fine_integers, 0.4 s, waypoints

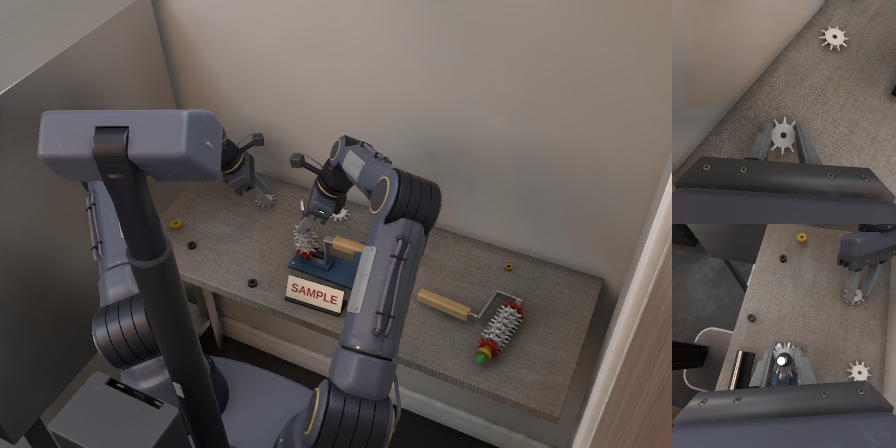R 510 134 125, -15 48 -87, 95 30 0, 28. L 649 330 18, 27 -42 -87, -84 -54 0, 33. Base. Camera -430 -478 1192, 63 36 -69, 46 -89 -4
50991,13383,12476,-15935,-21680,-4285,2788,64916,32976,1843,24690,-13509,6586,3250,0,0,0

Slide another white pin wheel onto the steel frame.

51394,12862,13020,-15937,-21691,-4261,3079,64888,32907,2409,24667,-13520,6577,8,-19,75,7
